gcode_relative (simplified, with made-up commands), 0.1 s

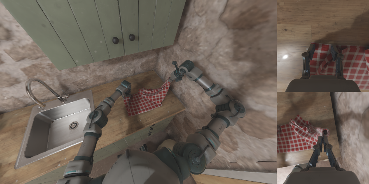R 501 -470 1141, 43 -5 -90, -10 -99 0, 2. L 618 -105 928, 21 1 -98, 5 -100 0, 51. Base. Head -20 52. Camera 74 -31 1684, 58 -21 -79, -34 -94 0

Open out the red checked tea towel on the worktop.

T1 G91 G1 X0.0 Y0.0 Z0.0 A0.0 B0.0 C0.0 S0.4
T2 G91 G1 X0.6 Y-1.4 Z-0.7 A0.0 B0.0 C0.0 S41.1
